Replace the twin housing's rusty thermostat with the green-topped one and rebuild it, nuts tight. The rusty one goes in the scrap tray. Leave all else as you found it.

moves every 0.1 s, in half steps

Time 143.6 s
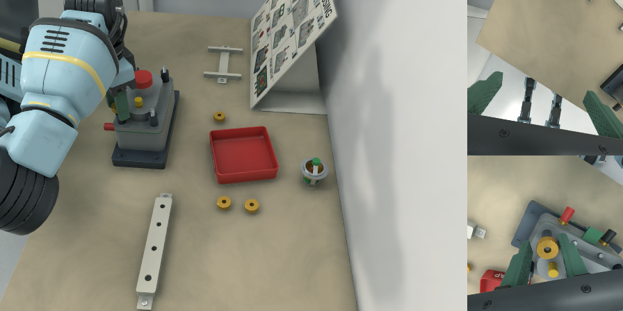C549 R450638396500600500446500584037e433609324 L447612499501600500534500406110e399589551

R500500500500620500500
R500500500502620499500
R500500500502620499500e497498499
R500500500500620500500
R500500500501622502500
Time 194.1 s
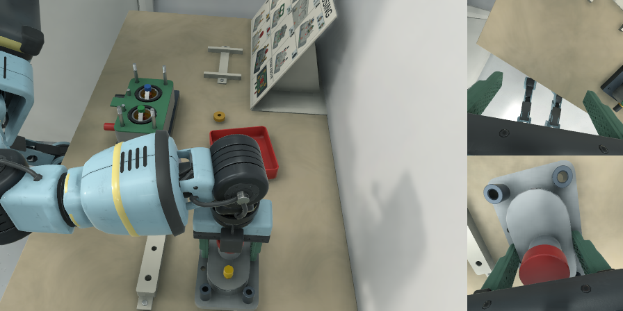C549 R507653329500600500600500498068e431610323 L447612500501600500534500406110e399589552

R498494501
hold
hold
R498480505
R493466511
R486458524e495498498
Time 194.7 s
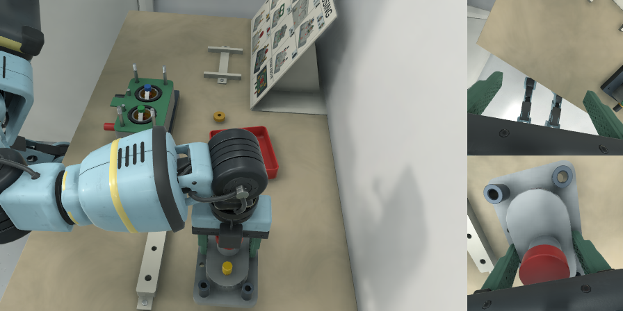C549 R507650329500600500600500498068e430609323 L447612500501600500534500406110e399589552

R479458535
R475462543
R473464548
R470468552
R471468553
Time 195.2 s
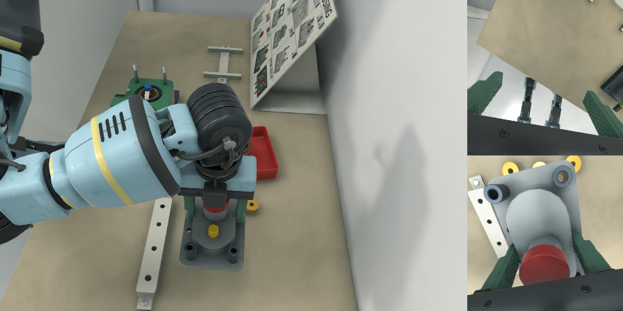C549 R500642341500600500600500497068e428609322 L447612500501600500534500406110e399589552

R471470553
R471472553
R469474554500500500500
R469474554
R469474554
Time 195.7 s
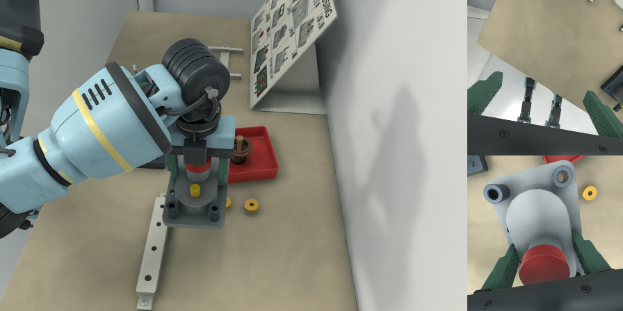C549 R492636355500600500600500497068e427607322 L447612500501600500534500406110e399589552

R471476553
R471476553
R471476553
R469476554
R469478554
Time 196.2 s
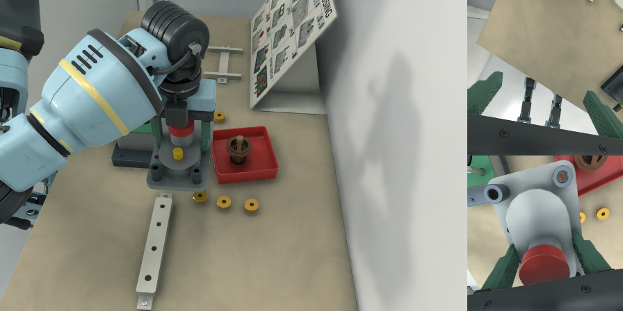C549 R484631370499600500600501497068e427602324 L447612500501600500534500406110e399589552

R469478554
R469478554
R469480554
R469480554e508480516
R469482554e508482516
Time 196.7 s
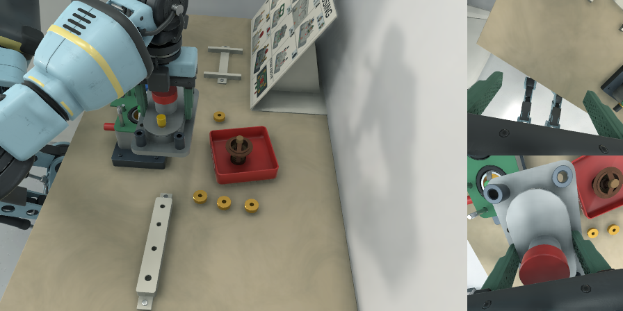C549 R476626385499600500600501497068e428595328 L447612500501600500534500406110e399589552

R469484554e505474519
R469484554
R469482556501500497500
R469486556
R469488556
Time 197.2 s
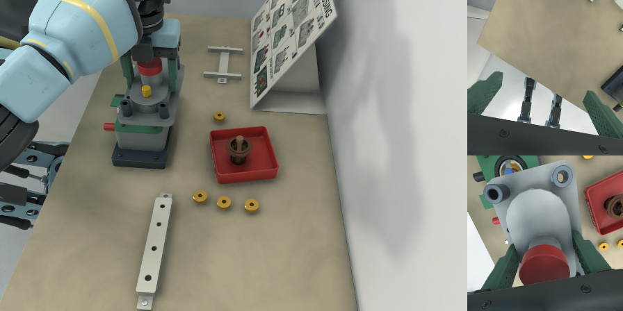C549 R468624398500600500600500497068e430588334 L447612500501600500534500406110e399589552

R467492555
R469496554
R472504551
R475512543
R486522524
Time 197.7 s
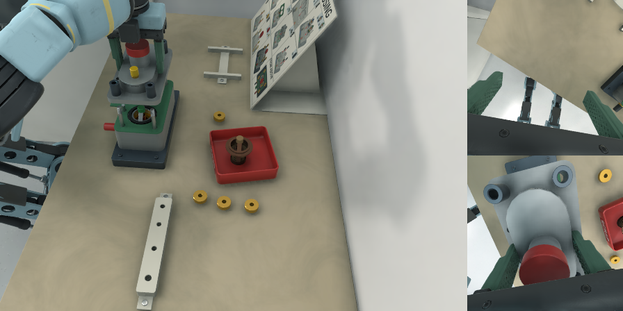C549 R460625413500600500600500497068e431581341 L447612500501600500534500406110e399589552

R496526508
R500524500
R499518498
R500514500
R500512500
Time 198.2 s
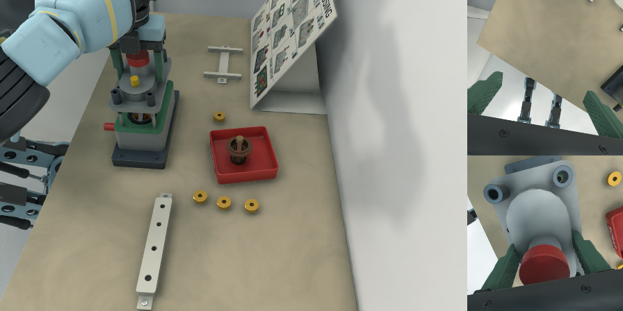C549 R459632414500600500600500497068e433582341 L447612500501600500534500406110e399589552

R500506500
hold
hold
R498504501
R500514500
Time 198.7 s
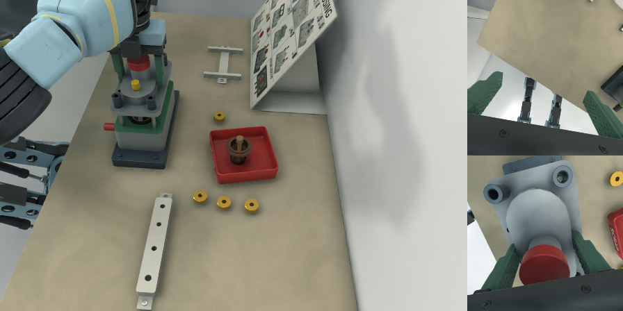C549 R459635414500600500600500497068e433583341 L447612500501600500534500406110e399589552

R500522500
R500522500
R500520500
R500518500
R500518500e508512499
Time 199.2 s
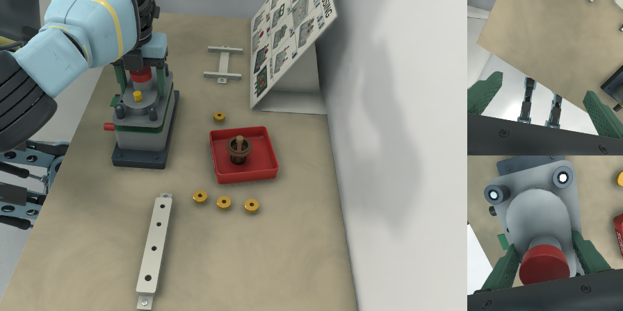C549 R459641414500600500600500497068e434585340 L447612500501600500534500406110e399589552

R498516501
R498514501
R500512500
hold
R500502500
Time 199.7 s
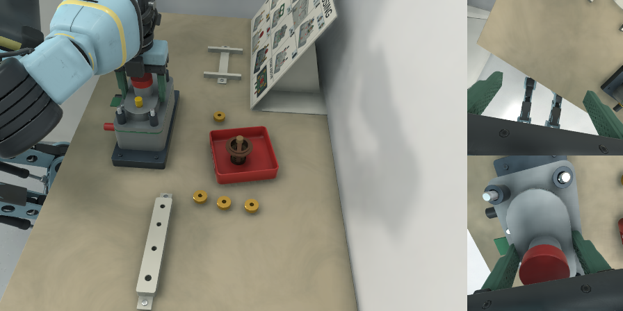C549 R459645414499600500600501497068e436587340 L447612500501600500534500406110e399589552

hold
hold
R500506500499500498514
hold
hold
hold
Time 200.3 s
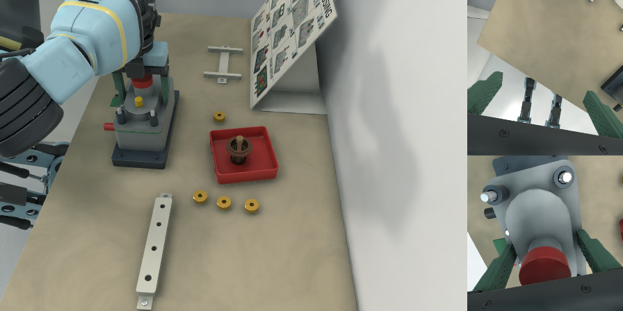C549 R459645414499600500600501497082e436587340 L447612500501600500534500406110e399589552

R500482500
R500454500
R500426500
R498408501
R514418503500504500500
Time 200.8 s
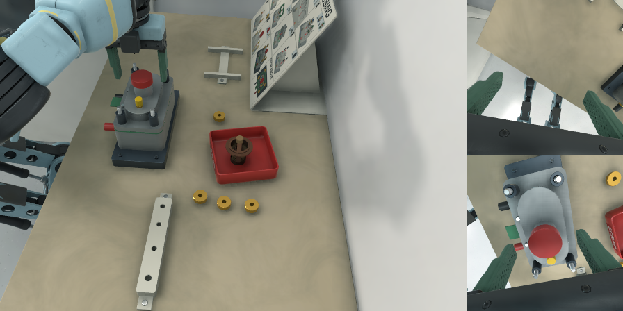C549 R459629414500600500600500497082e433582341 L447612500501600500534500406110e399589552

R545450511500512500500
R578492520500520500500
R604526528500528500500
R614552531500532500500e552510560
R611568530500534500500e556520560
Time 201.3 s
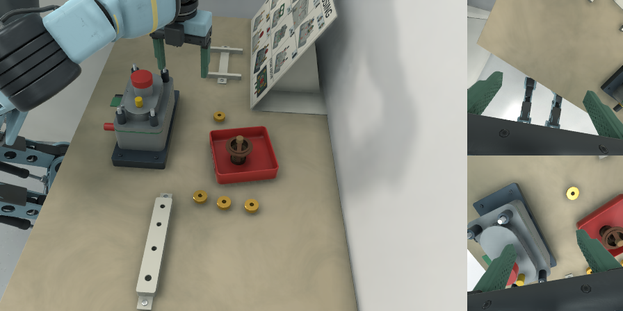C549 R483632421499600500597501475082e440580353 L447612500501600500534500406110e399589552

R601582525499534498500e559540551
R585596522499534498500e556550541
R559596515499530498500e542546527
R531580508501524497500e529542509
R511552502501516497500e518534496
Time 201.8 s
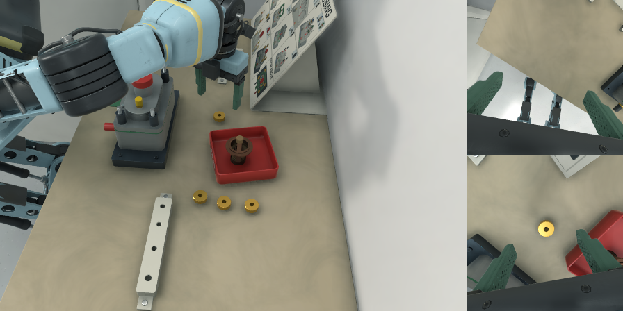C549 R499654425500600500587500450082e453591362 L447612500501600500534500406110e399589552

R504524499502508499500e509518495
Re504506499
R500502500500500500500
hold
hold
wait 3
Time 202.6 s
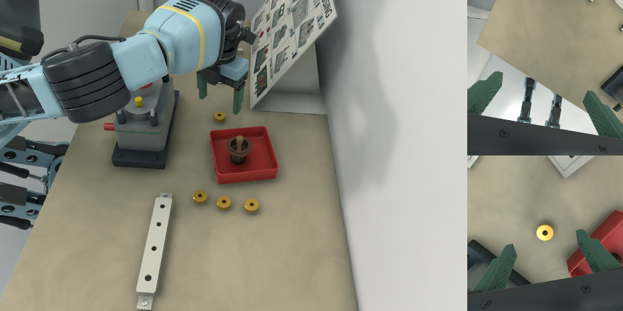C549 R499656425500600500586500448082e454593362 L447612500501600500534500406110e399589552

R500526500500500500460
R500550500500500500460
R502554499500500500460
R502542499500500500474
R500526500
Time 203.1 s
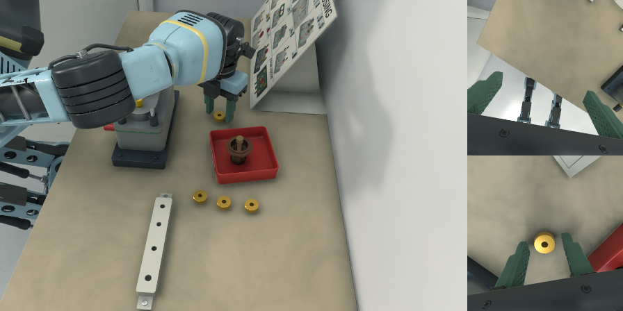C549 R499665425500600500586500448045e455597362 L447612500501600500534500406110e399589552

hold
hold
hold
R500500500500500500460
hold
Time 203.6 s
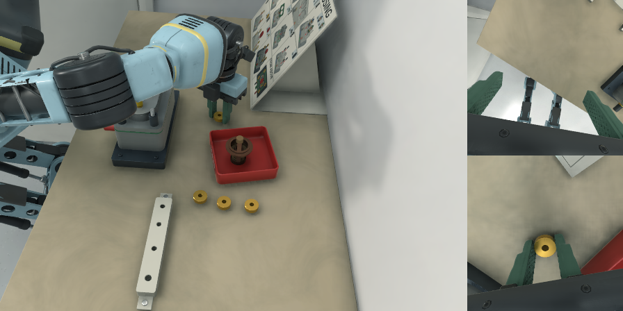C549 R499667425500600500586500448027e456597362 L447612500501600500534500406110e399589552

hold
hold
R499486498500486500500
R499462498500462500500
R490434502500434500500
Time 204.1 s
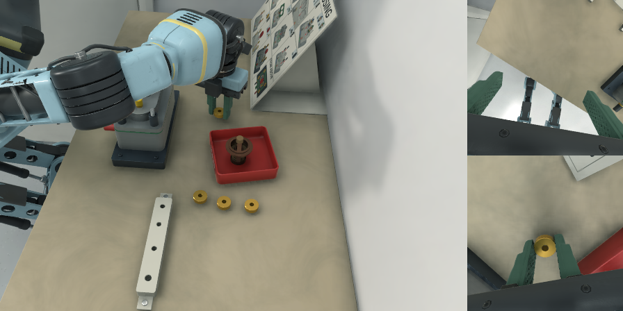C549 R499662424500600500594500466027e455596361 L447612500501600500534500406110e399589552

R474414505500408500500
R454406508498392501500
R431412510497386499500
R415424512498386501500e482484479
R406432515500388500500e484490480
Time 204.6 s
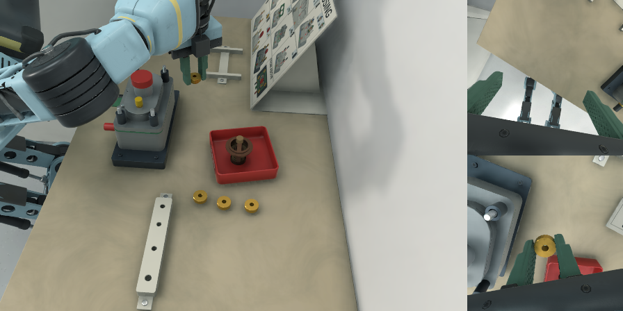C549 R483639427500600500579500561027e450590357 L447612500501600500534500406110e399589552

R401442515500388500500e486490486
R395450517498386501500e488488491
R397462516498386501500e493490498
R400478518498386501500e499496503
R419500513499388503500
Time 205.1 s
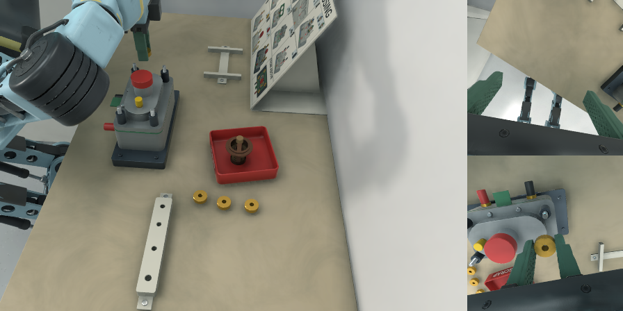C549 R456629432501600500486500599027e447588355 L447612500501600500534500406110e399589552

R448526509499388503500
R474538505499388503500
R491534503498386501500e523536504
R499524503498398501500e521534505
R500522500498418501500e516528503
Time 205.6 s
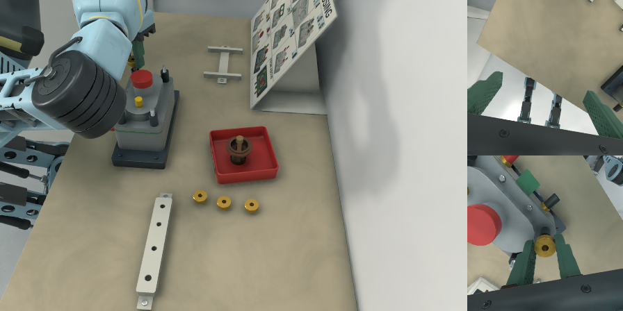C549 R451637433500600500410500543027e452595356 L447612500501600500534500406110e399589552

R500518500500448500500e511522500
R500508500500476500500e506512498
R497506499e500502500
hold
hold
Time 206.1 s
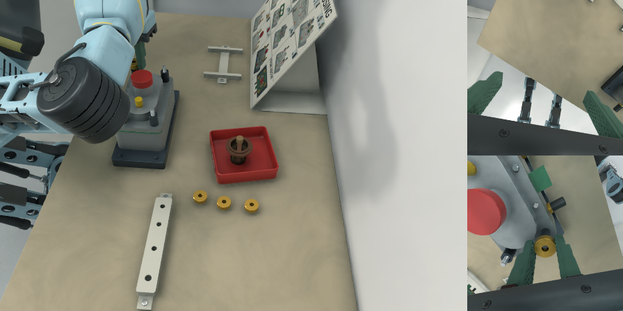C549 R451638433501600500404500527027e453597356 L447612500501600500534500406110e399589552

R498506501501548502500
R498506501501598502500
R498506501501620502500e489478498
R498506501501622502500
R498506501503622501500
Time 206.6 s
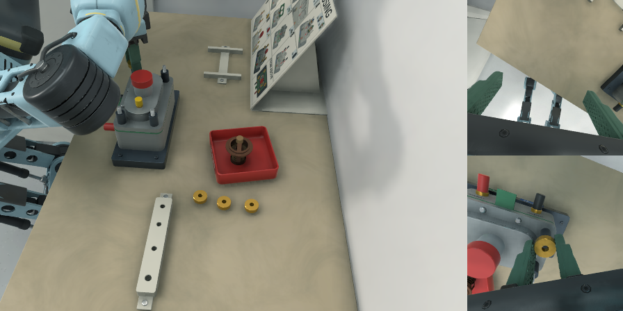C549 R451638433500600500451500587027e450592355 L447612500501600500534500406110e399589552

R498506501503624501500e486480497
R498504501503624501500
R497504499501622502500
R497504499503622501500
R497504499503622501500e482476498
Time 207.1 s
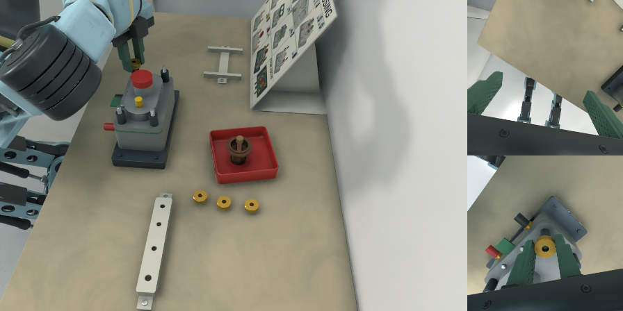C549 R451638433500600500565500576027e445585355 L447612500501600500534500406110e399589552

R497504499503624501500
R497504499503624501500
R497504499503622501500
R497504499503622501500e475472503
R496504499501624502500
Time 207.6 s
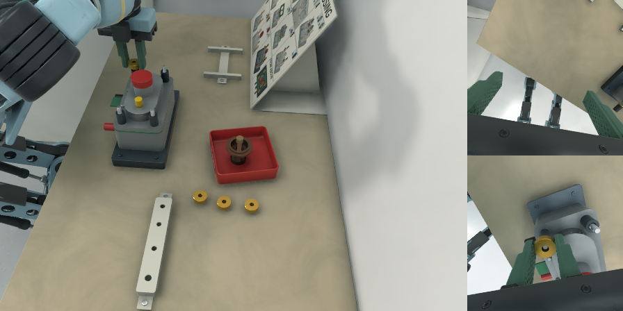C549 R451638433500600500597500475027e439577355 L447612500501600500534500406110e399589552

R496504499501624502500
R496504499501622502500
R494504500503624501500
R494504500503624501500
R494504500503622503500e467468514
